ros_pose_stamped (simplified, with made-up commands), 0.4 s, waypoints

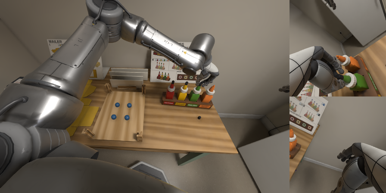R 538 -439 247, 0 0 -100, 100 0 0, 104, tips 9 -10 133, 25 112 135, 6 113 135, -11 113 131. L 620 -135 176, 17 9 -98, -43 90 1, 14, tips 16 -34 134, 27 -64 136, 7 -64 135, -11 -46 61. Base. Camera 129 23 533, 62 22 -75, 33 -94 0
right_pose: {position: {x: 0.5382, y: -0.4394, z: 0.2472}, orientation: {x: -0.707, y: -0.707, z: 0.001, w: 0.000}}
right_gripper: {position: 0.1037}
right_thumb: {thumb_x: 0.0088, thumb_y: -0.0100, thumb_z: 0.1331}
right_index: {index_x: 0.0249, index_y: 0.1122, index_z: 0.1349}
right_middle: {middle_x: 0.0065, middle_y: 0.1127, middle_z: 0.1353}
right_ring: {ring_x: -0.0114, ring_y: 0.1131, ring_z: 0.1313}
left_pose: {position: {x: 0.6205, y: -0.1354, z: 0.1760}, orientation: {x: -0.220, y: 0.971, z: 0.026, w: 0.093}}
left_gripper: {position: 0.0135}
left_thumb: {thumb_x: 0.0158, thumb_y: -0.0340, thumb_z: 0.1345}
left_index: {index_x: 0.0274, index_y: -0.0637, index_z: 0.1362}
left_middle: {middle_x: 0.0072, middle_y: -0.0638, middle_z: 0.1345}
left_ring: {ring_x: -0.0107, ring_y: -0.0459, ring_z: 0.0606}
base: {forward: 0.0000, left: 0.0000, turn_left: 0.000}

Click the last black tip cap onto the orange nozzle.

right_pose: {position: {x: 0.5385, y: -0.4395, z: 0.2469}, orientation: {x: -0.707, y: -0.707, z: 0.001, w: 0.001}}
right_middle: {middle_x: 0.0065, middle_y: 0.1127, middle_z: 0.1354}
left_pose: {position: {x: 0.6197, y: -0.1363, z: 0.1807}, orientation: {x: -0.220, y: 0.971, z: 0.026, w: 0.093}}
left_gripper: {position: 0.0346}
left_thumb: {thumb_x: 0.0148, thumb_y: -0.0250, thumb_z: 0.1345}
left_index: {index_x: 0.0255, index_y: -0.0756, index_z: 0.1353}
left_middle: {middle_x: 0.0069, middle_y: -0.0753, middle_z: 0.1348}
left_ring: {ring_x: -0.0107, ring_y: -0.0430, ring_z: 0.0700}
base: {forward: 0.0001, left: 0.0000, turn_left: 0.000}
